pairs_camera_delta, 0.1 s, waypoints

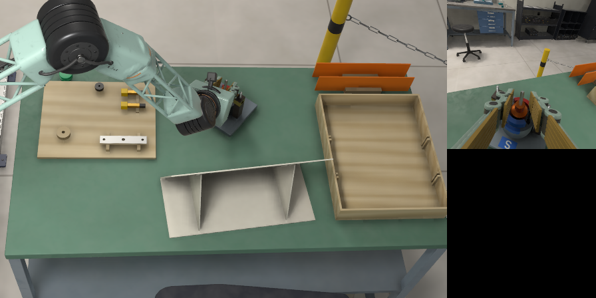R 4 -187 2065, 23 -31 92, 93 35 -11, 37. Base. Camera 1740, 10 -54 -83

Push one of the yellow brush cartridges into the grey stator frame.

position x=-1 y=-11 z=-35 rotation rx=-0.2 ry=-0.1 rz=+0.2 | base forward=+0 left=+0 turn_left=+0.0
